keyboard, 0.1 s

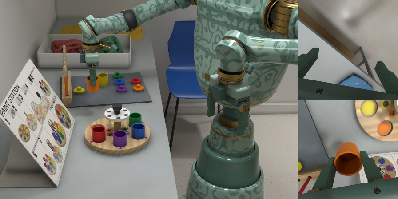R -208 675 1510, -1 100 0, 15 0 -99, 47. L 215 571 1014, -1 100 0, 54 0 -84, 110. Base. Camera 843, 1 45 89, 100 -1 0

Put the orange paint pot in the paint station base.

R> d6 f3 s22 e1 x5
